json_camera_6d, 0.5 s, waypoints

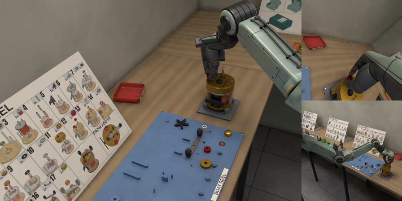R 193 -91 953, 8 79 61, -17 -59 79, 5, tips 20 38 148, 22 72 150, 8 53 78, -13 50 70. Base. Camera 635, -8 -80 -60
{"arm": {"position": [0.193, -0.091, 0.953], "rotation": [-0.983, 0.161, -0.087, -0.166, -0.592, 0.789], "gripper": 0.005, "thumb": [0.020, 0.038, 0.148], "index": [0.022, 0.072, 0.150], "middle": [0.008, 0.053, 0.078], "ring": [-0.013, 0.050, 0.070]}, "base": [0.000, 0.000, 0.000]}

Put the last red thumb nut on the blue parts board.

{"arm": {"position": [0.191, -0.107, 0.935], "rotation": [-0.984, 0.154, -0.085, -0.161, -0.592, 0.790], "gripper": 0.000, "thumb": [0.020, 0.045, 0.146], "index": [0.022, 0.065, 0.148], "middle": [0.008, 0.054, 0.076], "ring": [-0.013, 0.051, 0.068]}, "base": [0.000, 0.000, 0.000]}
